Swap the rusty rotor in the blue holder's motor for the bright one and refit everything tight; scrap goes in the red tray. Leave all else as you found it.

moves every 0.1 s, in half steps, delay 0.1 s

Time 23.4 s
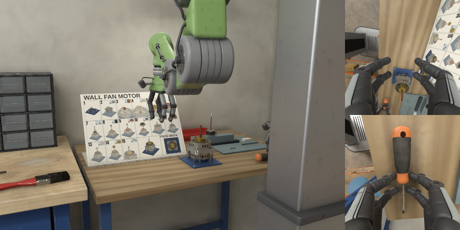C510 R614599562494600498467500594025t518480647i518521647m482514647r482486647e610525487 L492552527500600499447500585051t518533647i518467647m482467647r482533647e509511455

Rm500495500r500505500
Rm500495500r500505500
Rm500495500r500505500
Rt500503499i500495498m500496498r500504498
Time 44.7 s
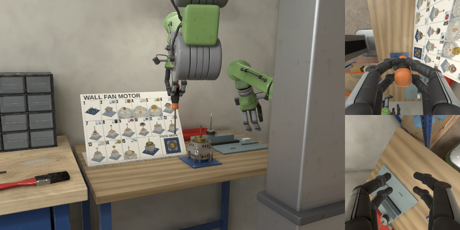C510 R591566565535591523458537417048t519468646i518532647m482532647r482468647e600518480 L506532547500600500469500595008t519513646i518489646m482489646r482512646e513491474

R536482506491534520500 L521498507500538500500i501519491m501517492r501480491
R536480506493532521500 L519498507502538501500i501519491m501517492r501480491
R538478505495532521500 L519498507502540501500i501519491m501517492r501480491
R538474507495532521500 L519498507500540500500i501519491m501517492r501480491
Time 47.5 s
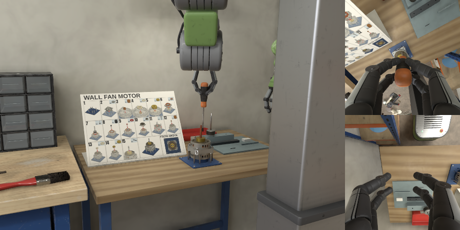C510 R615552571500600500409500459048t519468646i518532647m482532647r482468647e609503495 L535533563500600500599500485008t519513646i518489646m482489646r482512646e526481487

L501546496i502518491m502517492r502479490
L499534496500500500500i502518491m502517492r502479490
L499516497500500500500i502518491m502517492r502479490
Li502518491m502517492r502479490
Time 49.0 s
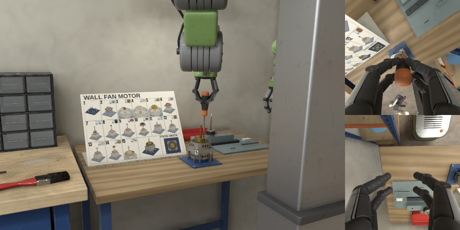C510 R614552571500600500409500459048t519468646i518532647m482532647r482468647e609503494 L536542563500600500598500480008t519513646i518489646m482489646r482512646e526486486

L499504497i502518491m502517492r502479490
L498510499i502518491m502517492r502479490
L499510497i502518491m502517492r502479490
L499506497i502518491m502517492r502479490
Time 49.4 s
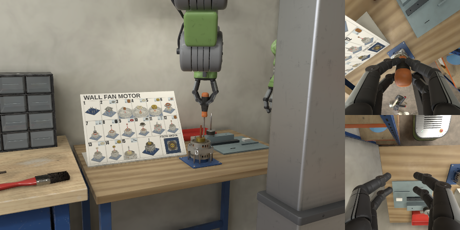C510 R614552571500600500409500459048t519468646i518532647m482532647r482468647e609503494 L536543563500600500598500480008t519513646i518489646m482489646r482512646e526487486

L498508495i502518491m502517492r502479490
L498508495500496500500i502518491m502517492r502479490
L499504496500468500500i502518491m502517492r502479490
L499502496500438500500i502518491m502517492r502479490
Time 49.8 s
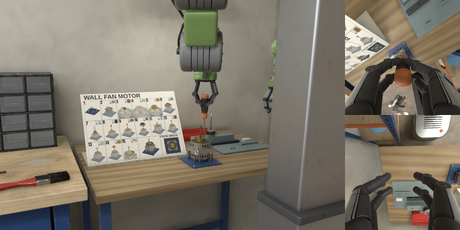C510 R614552570500600500409500459048t519468646i518532647m482532647r482468647e609503494 L535545563500600500599500490008t519513646i518489646m482489646r482512646e525488486

L499504497500424500500i502518491m502517492r502479490
L497504497500422500500i502518491m502517492r502479490
L497502497500420500500i502518491m502517492r502479490
L499500496500420500500i502518491m502517492r502479490
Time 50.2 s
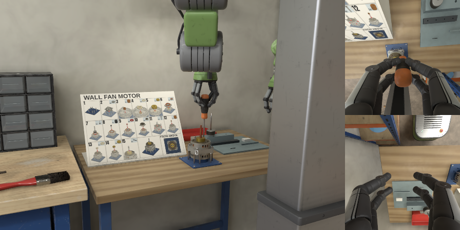C510 R614552571500600500409500459048t519468646i518532647m482532647r482468647e609503495 L535545563500600500589500545008t519513646i518489646m482489646r482512646e525491487

L499502496500420500500i502518491m502517492r502479490
L499502496500420500500i502518491m502517492r502479490
L498502495500422500500i502518491m502517492r502479490
L498502495498422499500i502518492m502517493r502479491
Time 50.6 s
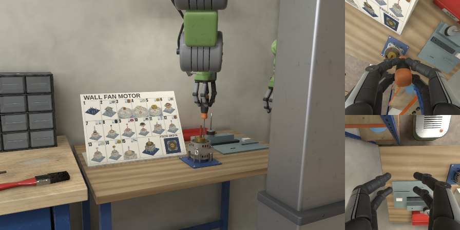C510 R614552570500600500409500459048t519468646i518532647m482532647r482468647e609503494 L535545563500600501550499587008t519513646i518489646m482489646r482512646e526495487

L498502495498420499500i502518492m502517493r502479491
L499502496500426500500i502518491m502517492r502479490
L499502496499454502500i502518491m502517492r502479490
Li502518491m502517492r502479490
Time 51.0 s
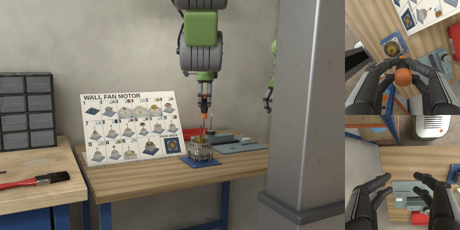C510 R614552571500600500409500459048t519468646i518532647m482532647r482468647e609503495 L535545563500600500504500600008t519513646i518489646m482489646r482512646e526497487

L499502496500496500500i502518491m502517492r502479490
Li502518491m502517492r502479490
Li502518491m502517492r502479490e500506506
Li502518491m502517492r502479490
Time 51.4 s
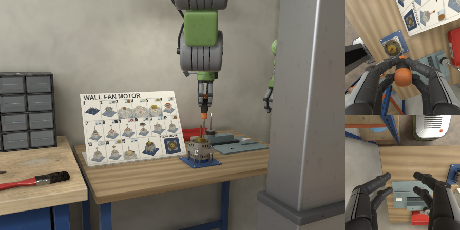C510 R614552570500600500409500459048t519468646i518532647m482532647r482468647e609503495 L535545563500600500502500600008t519513646i518489646m482489646r482512646e526497487

Li502518491m502517492r502479490
L499502496500494500500i502518491m502517492r502479490
L497502497500454500500i502518491m502517492r502479490
L497502497498412499500i502518491m502517492r502479490
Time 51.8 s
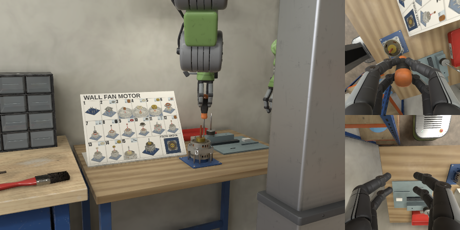C510 R614552570500600500409500459048t519468646i518532647m482532647r482468647e609503495 L535545563500600501488499599008t519513646i518489646m482489646r482512646e526498487

L498502495498392499500i502518492m502517492r502479490
L499502496500388500500i502518492m502517493r502479490
L499502496500388500500i502518492m502517493r502479490
L499502496500388500500i502518491m502517492r502479490
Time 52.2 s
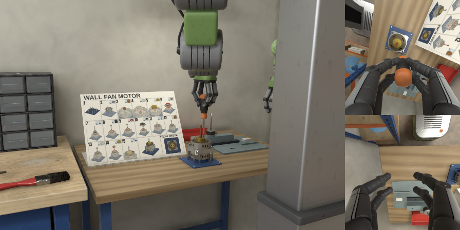C510 R614552571500600500409500459048t519468646i518532647m482532647r482468647e609503495 L535545563500600500420500560008t519513646i518489646m482489646r482512646e526501488

L499502496498386499500i502518492m502517492r502479490
L499502496498386499500i502518492m502517492r502479490
L499502496500388500500i502518492m502517492r502479490
L499502496500388500500i502518491m502517492r502479490
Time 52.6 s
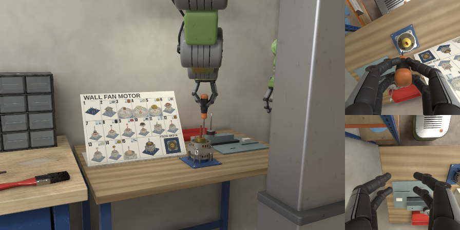C510 R614552571500600500409500459048t519468646i518532647m482532647r482468647e609503495 L535545563500600500402500482008t519513646i518489646m482489646r482512646e526504489

L499502496500386500500i502518491m502517492r502479490
L499502496500386500500i502518492m502517492r502479490
L499502496500388500500i502518492m502517492r502479490
L499502497498388499500i502518492m502517492r502479490
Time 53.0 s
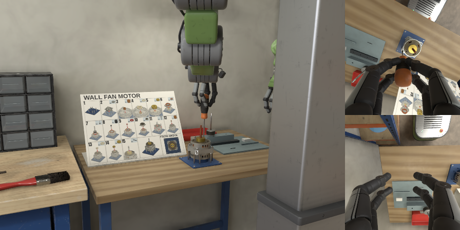C510 R614552570500600500409500459048t519468646i518532647m482532647r482468647e609503495 L536545563500600500447500415008t519513646i518489646m482489646r482512646e526506489

L499502497498386499500i502518492m502517492r502479490
L499502497500388500500i502518492m502517492r502479490
L499502496500394500500i502518491m502517492r502479490
L499500496500406500500i502518491m502517492r502479490
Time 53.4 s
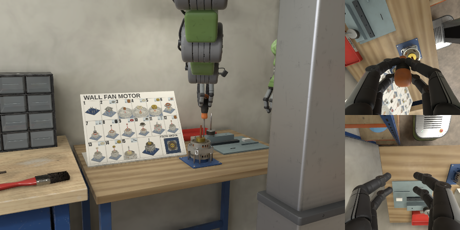C510 R614552571500600500409500459048t519468646i518532647m482532647r482468647e609503495 L536545563500600500525500403008t519513646i518489646m482489646r482512646e526506490

L498492495500442500500i502518491m502517492r502479490
L498484495500486500500i502518492m502517492r502479490
L499484496502542501500i502518492m502517492r502479490
L499492496500586500500i502518492m502517492r502479490
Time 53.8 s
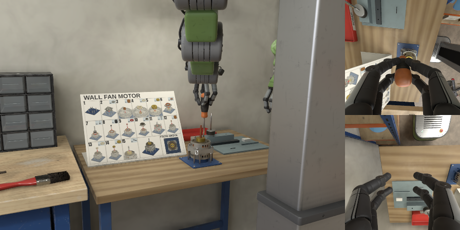C510 R614552571500600500409500459048t519468646i518532647m482532647r482468647e609503494 L536543563500600500537500407008t519513646i518489646m482489646r482512646e526506490

L499496496500608500500i502518491m502517492r502479490
L498496495500612500500i502518491m502517492r502479490
L498498495500612500500i502518491m502517492r502479490
L498498495500612500500i502518492m502517492r502479490
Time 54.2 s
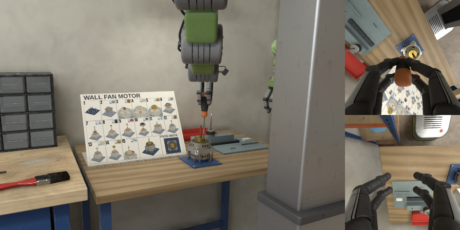C510 R614552571500600500409500459048t519468646i518532647m482532647r482468647e609503494 L536543563500600500458500409008t519513646i518489646m482489646r482512646e526504490

L498498495501612498500i502518492m502517492r502479490
L499498496500612500500i502518492m502517492r502479490
L499498497500612500500i502518491m502517492r502479490
L499496497500612500500i502518491m502517492r502479490
